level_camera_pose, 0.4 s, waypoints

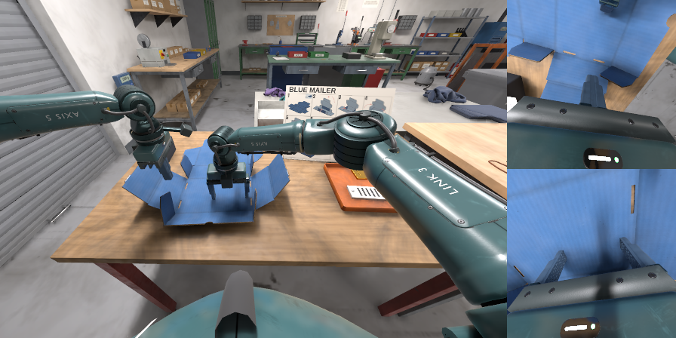R -78 431 381, 0 100 1, 100 0 7, 99. L -250 330 366, -1 100 3, 8 3 -100, 0. Base. Head -4 40. Camera 446, 0 64 77, 100 0 0
R480608345500600501600500507099 L438582341499600503508503400000 B500500500 E500500

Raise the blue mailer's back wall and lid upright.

R481610345500600500600500508100 L436581368498597525508525403000
